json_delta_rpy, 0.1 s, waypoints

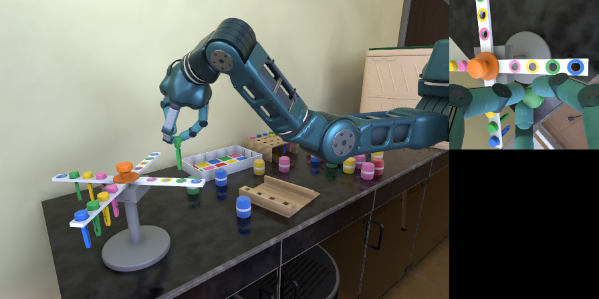R 283 598 315, 46 16 -88, -83 -28 -48, 13, tips 0 -9 147, 15 9 151, -16 9 151. Base. Camera -303 754 475, 86 -40 -32, -43 -90 -4

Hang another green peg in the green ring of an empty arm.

{"arm": {"position": {"x": 9.5, "y": -2.1, "z": -11.1}, "rotation": {"roll": 0.0, "pitch": 0.0, "yaw": -0.6}, "grip": 0.00, "thumb": {"thumb_x": 0.0, "thumb_y": 0.7, "thumb_z": 0.1}, "index": {"index_x": -16.0, "index_y": -9.0, "index_z": -9.0}, "middle": {"middle_x": 16.0, "middle_y": -9.0, "middle_z": -9.0}}}
